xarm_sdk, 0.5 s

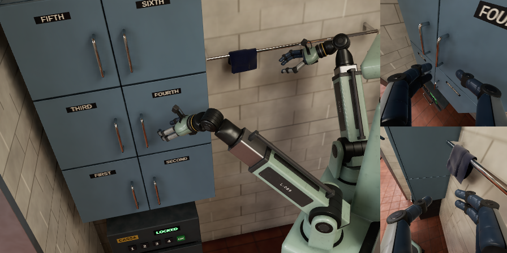R 431 -312 1421, 81 37 -45, 48 -86 16, 44, tips 0 -31 146, 12 30 147, -12 30 147. L 632 260 1404, 86 -6 -51, -2 -100 9, 45, tips 0 32 145, 12 -30 146, -12 -30 147. Camera -144 1094 2299, 49 -61 -62, -82 -57 -9
right.set_servo_cartesian([431.1, -312.2, 1420.6, 160.3, -61.3, 46.9])
right.set_gripper_position(297)
right.move_thumb(0.0, -31.4, 145.6)
right.move_index(11.5, 29.6, 146.6)
right.move_middle(-11.5, 30.0, 146.5)
left.set_servo_cartesian([632.0, 259.8, 1404.4, 169.9, -58.9, 7.8])
left.set_gripper_position(306)
left.move_thumb(0.0, 32.2, 145.4)
left.move_index(11.5, -30.1, 146.4)
left.move_middle(-11.5, -30.3, 146.8)

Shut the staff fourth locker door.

finish()
